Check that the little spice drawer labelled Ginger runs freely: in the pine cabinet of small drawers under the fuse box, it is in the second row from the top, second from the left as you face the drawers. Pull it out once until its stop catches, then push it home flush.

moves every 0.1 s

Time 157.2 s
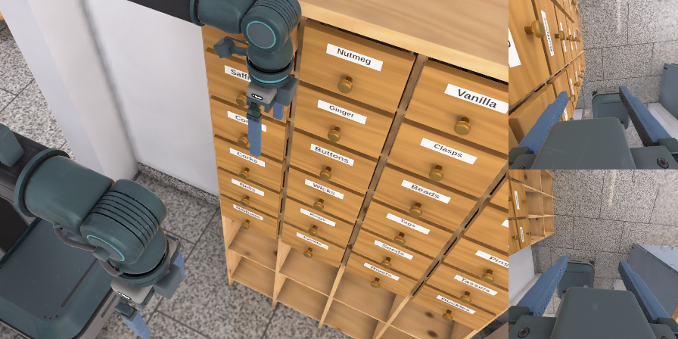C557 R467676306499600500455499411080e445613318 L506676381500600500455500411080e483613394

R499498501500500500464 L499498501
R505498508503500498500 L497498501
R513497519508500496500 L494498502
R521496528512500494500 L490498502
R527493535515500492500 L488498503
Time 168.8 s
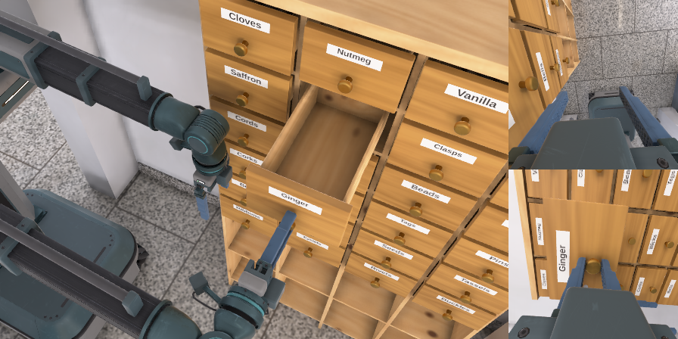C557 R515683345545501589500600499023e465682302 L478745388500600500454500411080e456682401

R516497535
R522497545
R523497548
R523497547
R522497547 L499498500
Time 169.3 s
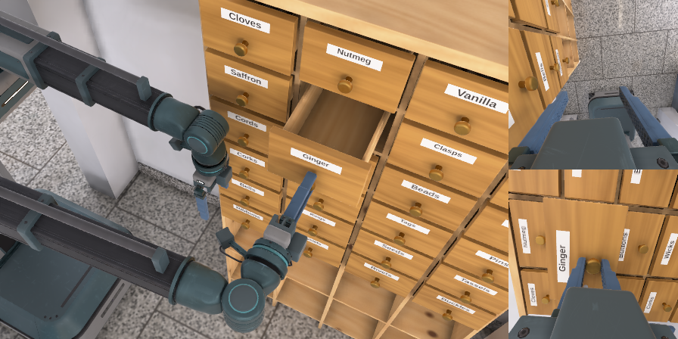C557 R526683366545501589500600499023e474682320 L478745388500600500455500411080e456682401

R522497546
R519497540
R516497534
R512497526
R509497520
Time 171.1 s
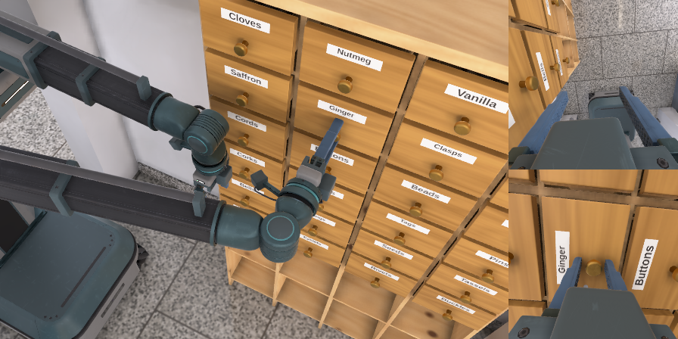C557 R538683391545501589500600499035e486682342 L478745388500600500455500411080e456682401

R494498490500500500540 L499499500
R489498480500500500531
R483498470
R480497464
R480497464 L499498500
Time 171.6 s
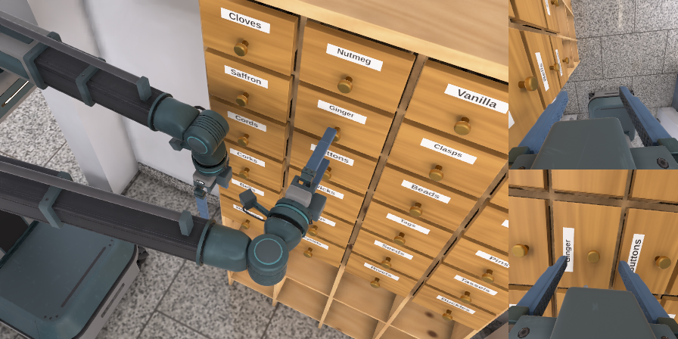C557 R533683380545501589500600499080e480682332 L478745388500600500454500411080e456682401

R483498468
R486498475
R490497483
R494497491
hold
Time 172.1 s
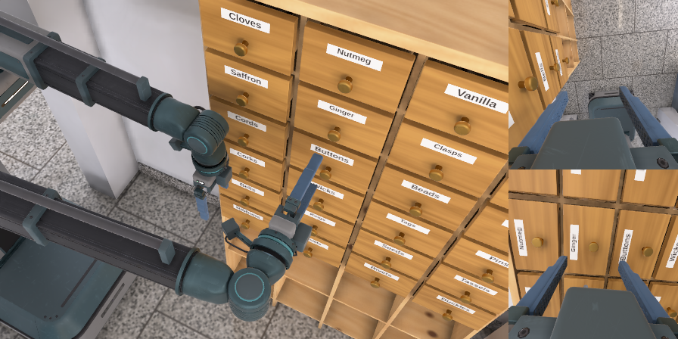C557 R527683368545501589500600499080e475682322 L478745388500600500455500411080e456682401

hold
hold
hold
hold
hold
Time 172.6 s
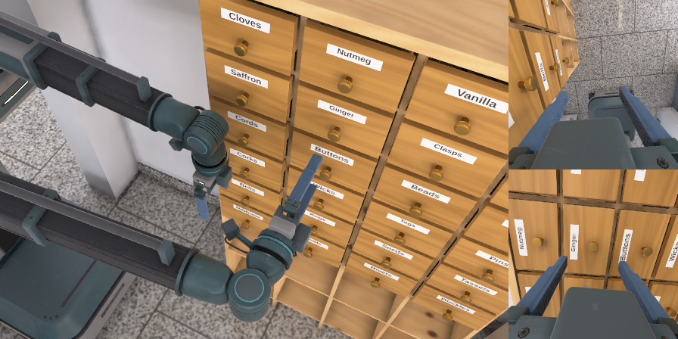C557 R527683368545501589500600499080e475682322 L478745388500600500454500411080e456682401

hold
hold
hold
hold
hold
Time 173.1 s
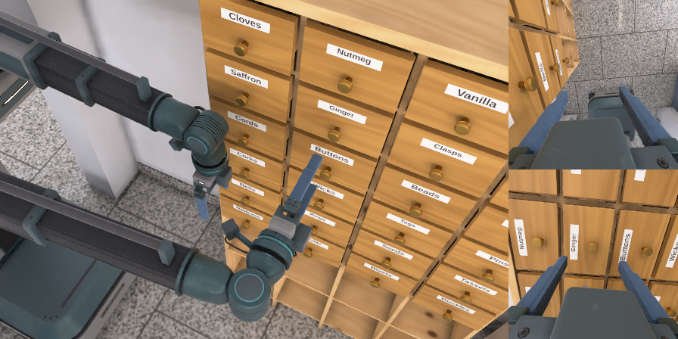C557 R527683368545501589500600499080e475682322 L478745388500600500454500411080e456682401

done
